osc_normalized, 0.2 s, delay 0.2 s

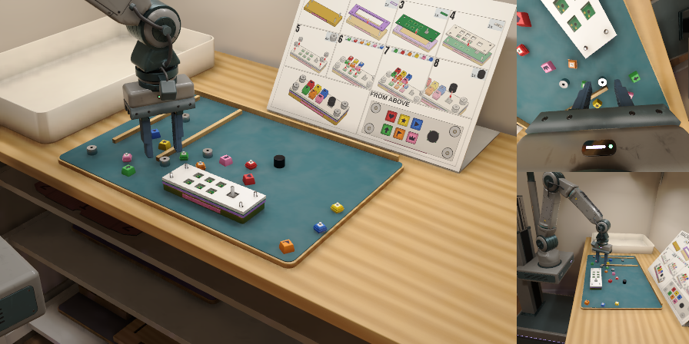R 447 -82 828, 0 0 -100, -94 33 0, 41. Camera -167 -991 1428, 58 63 -52, 73 -68 0

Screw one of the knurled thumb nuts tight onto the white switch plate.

[0.001, 0.000, -0.017, 0.000, 0.000, 0.000, 0.50]
